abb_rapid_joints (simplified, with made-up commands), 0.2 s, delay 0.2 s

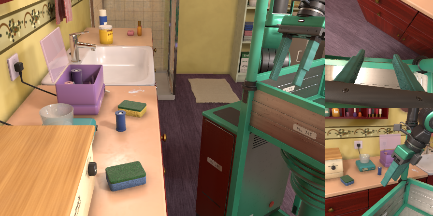R joints -140 -13 8 128 24 45 -136, -17 243 246, -8 41 -91, 99 -7 -12, 66. Camera -490 962 530, 75 -50 -43, -55 -83 2
MoveAbsJ [-140.4,-12.6,7.7,127.7,23.8,45.2,-136.3], v10, fine, tool0;
g_MoveTo 66.3;

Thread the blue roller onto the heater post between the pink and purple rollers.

MoveAbsJ [-140.6,-26.4,7.6,131.5,21.8,56.7,-135.7], v300, fine, tool0;
